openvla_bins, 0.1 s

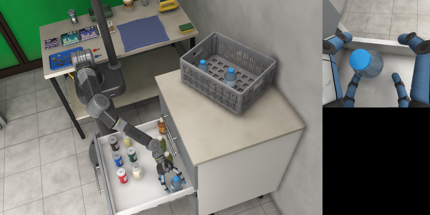R 70 427 1724, 46 88 13, -74 30 60, 119, tips 0 -69 147, 65 0 146, 0 65 147, -66 0 147. Camera 1691, -10 -63 -77

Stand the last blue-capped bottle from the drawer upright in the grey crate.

129 127 129 129 125 128 172 128 130 128 125 128 128 128 125 128 130 128 128
